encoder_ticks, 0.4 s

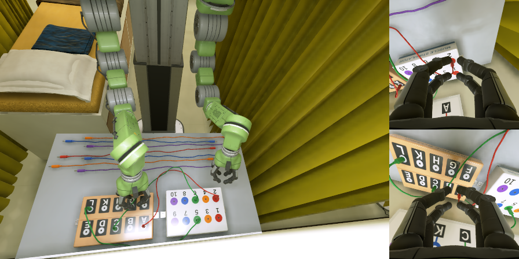R joints -14 25 37 59 125 131 38, 659 -83 151, 30 -5 -95, -25 96 -13, 9, tips 18 -12 147, 18 12 146, -18 13 147, -18 -13 147. L joints 5 2 58 67 125 139 15, 596 248 160, 31 5 -95, 26 96 14, 9, tips 18 12 146, 18 -13 147, -18 -12 146, -18 12 146. Torso joints 740. Base. Camera 795 4 851, -51 19 -84, 10 98 16
1888,2328,2473,2718,3471,3544,2476,9,18,-12,147,18,12,146,-18,13,147,-18,-13,147,2102,2075,2704,2808,3468,3633,2215,9,18,12,146,18,-13,147,-18,-12,146,-18,12,146,740,0,0,2048

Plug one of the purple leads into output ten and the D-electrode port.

1897,2284,2674,2508,3214,3738,2075,9,18,-12,147,18,13,147,-18,13,146,-18,-12,147,2050,2050,2871,2589,3227,3724,1921,9,18,13,147,18,-12,147,-18,-12,146,-18,12,147,740,0,0,2048
